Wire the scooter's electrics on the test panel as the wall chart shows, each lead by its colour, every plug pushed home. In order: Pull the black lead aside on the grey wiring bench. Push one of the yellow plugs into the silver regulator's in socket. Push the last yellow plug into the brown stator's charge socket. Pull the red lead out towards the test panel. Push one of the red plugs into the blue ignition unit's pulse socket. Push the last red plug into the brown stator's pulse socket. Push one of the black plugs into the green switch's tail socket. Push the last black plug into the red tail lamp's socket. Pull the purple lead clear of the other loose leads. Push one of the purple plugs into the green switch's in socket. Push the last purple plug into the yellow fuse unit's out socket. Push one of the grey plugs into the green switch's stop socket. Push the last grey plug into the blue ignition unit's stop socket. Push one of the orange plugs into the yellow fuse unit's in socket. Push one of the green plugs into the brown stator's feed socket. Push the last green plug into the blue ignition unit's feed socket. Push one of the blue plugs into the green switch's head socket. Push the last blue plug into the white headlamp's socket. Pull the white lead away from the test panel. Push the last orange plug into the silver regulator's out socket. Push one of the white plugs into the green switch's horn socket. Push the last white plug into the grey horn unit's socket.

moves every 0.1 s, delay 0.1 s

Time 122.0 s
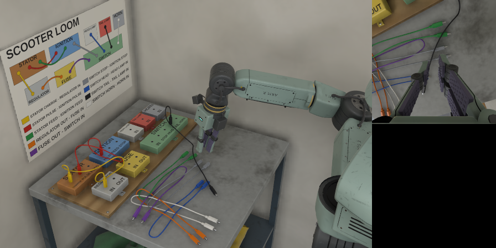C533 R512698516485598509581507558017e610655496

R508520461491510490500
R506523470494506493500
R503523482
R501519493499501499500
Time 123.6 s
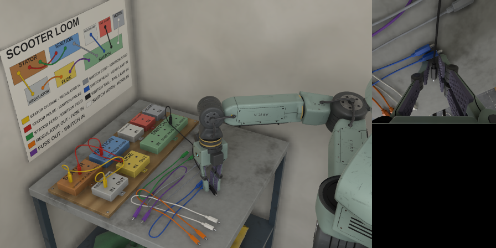C533 R517717498502600497590500544017e606657498

R500500500500500500482
hold
hold
hold
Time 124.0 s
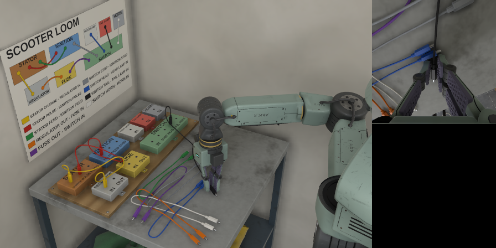C533 R517717498502600497590500544011e606658498

hold
hold
hold
hold
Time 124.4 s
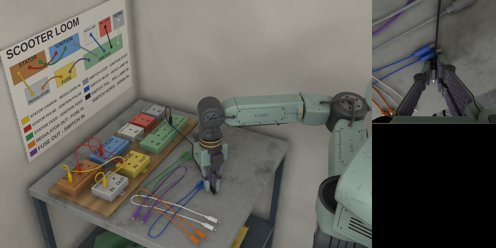C533 R517717498502600497590500544010e606658498

R495486507501499502500
R489471515503497503500e494492500
R482464524506496505500
R478466531508494507500
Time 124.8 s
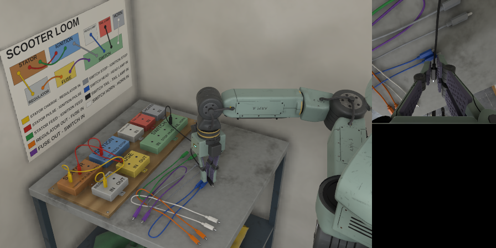C533 R513709502499600500588501547010e605656498

R474469537510493509500
R472473539511492510500
R471475540511492511500
R471476541512492511500
